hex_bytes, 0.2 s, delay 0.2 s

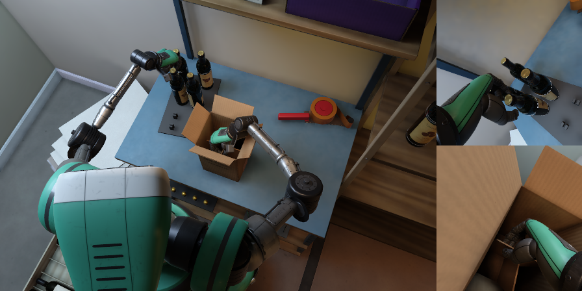R -92 1305 526, 3 96 -27, -92 13 36, 6, tips 15 36 125, 24 56 125, 6 56 125, -10 43 56, -22 42 51. L -280 1214 849, -9 99 8, -67 0 -74, 24, tips 15 -20 125, 15 -74 125, 6 -44 75, -10 -41 66, -22 -39 60. Base. Camera 1448, -7 92 39, 100 8 0

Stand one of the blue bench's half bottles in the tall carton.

8007FF7FC800800800C418008008008008008008008008008017EF82F8057FB818800800800800800800D088007C67FC8068447FD80080180F800800800800800800800800800
